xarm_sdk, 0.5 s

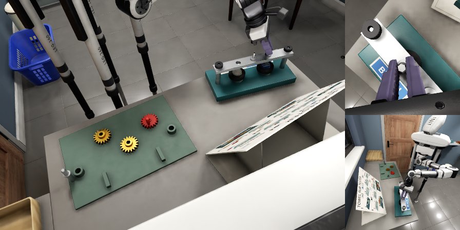R 746 30 959, 47 6 -88, 12 -99 -1, 12. Camera 770 -746 1580, -31 51 -80, 91 39 -10
arm.set_servo_cartesian([746.3, 30.1, 958.8, -179.6, -28.0, 6.7])
arm.set_gripper_position(91)

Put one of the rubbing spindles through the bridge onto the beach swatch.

arm.set_servo_cartesian([746.3, 29.8, 953.9, -179.3, -27.9, 6.6])
arm.set_gripper_position(207)
